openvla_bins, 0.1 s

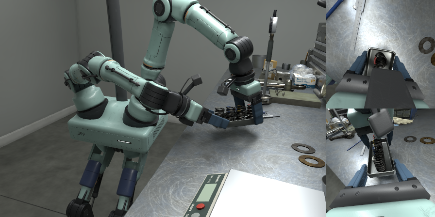R 164 31 836, 84 30 45, 36 31 -88, 75. L 281 23 880, 28 86 42, 36 31 -88, 75. Camera 337, 4 -95 -31

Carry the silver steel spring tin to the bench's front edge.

126 127 125 128 128 128 174 126 127 125 128 128 128 174
